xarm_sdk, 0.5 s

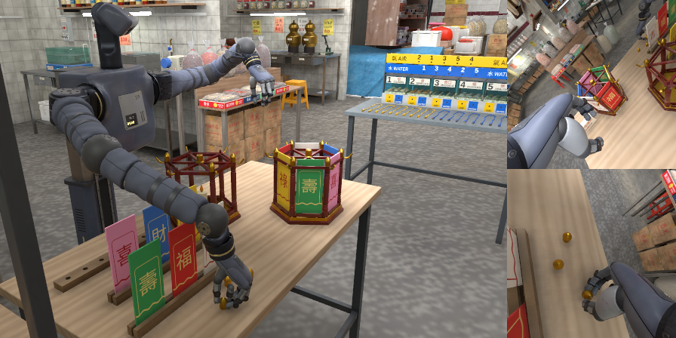R 639 -402 22, -34 -20 -92, 80 46 -39, 13, tips 15 32 124, 24 61 125, 6 60 125, -10 40 65, -22 39 59. L 447 338 352, 0 0 -100, -87 50 0, 40, tips 15 -19 124, 23 -75 126, 7 -74 125, -10 -41 66, -22 -39 60. Base. Camera 1018 -1141 652, -35 87 -34, 93 37 -1
right.set_servo_cartesian([639.3, -402.0, 22.4, -157.0, 0.2, 119.7])
right.set_gripper_position(119)
right.move_thumb(15.4, 32.2, 124.3)
right.move_index(23.6, 61.0, 125.3)
right.move_middle(6.5, 60.2, 125.4)
right.move_ring(-9.9, 40.2, 64.5)
right.move_little(-21.5, 39.3, 58.6)
left.set_servo_cartesian([447.0, 338.4, 351.9, -180.0, 0.1, -120.1])
left.set_gripper_position(354)
left.move_thumb(15.3, -19.3, 124.3)
left.move_index(23.4, -74.6, 125.8)
left.move_middle(6.6, -74.0, 125.3)
left.move_ring(-9.9, -40.5, 65.8)
left.move_little(-21.5, -39.1, 59.8)
base.move(0.0, 0.0, 0.0)

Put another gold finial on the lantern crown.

right.set_servo_cartesian([639.4, -401.6, 83.6, -157.0, 0.2, 119.7])
right.set_gripper_position(1)
right.move_thumb(16.1, 43.2, 120.9)
right.move_index(22.9, 55.9, 123.3)
right.move_middle(5.9, 54.1, 122.8)
right.move_ring(-9.8, 40.1, 58.9)
right.move_little(-20.9, 39.9, 53.9)
left.set_servo_cartesian([447.1, 338.6, 351.9, -180.0, 0.1, -120.1])
left.set_gripper_position(356)
left.move_thumb(15.3, -19.4, 124.3)
left.move_middle(6.6, -73.8, 125.2)
left.move_ring(-9.9, -40.6, 65.9)
left.move_little(-21.3, -39.1, 59.8)
base.move(-0.1, 0.0, 0.0)
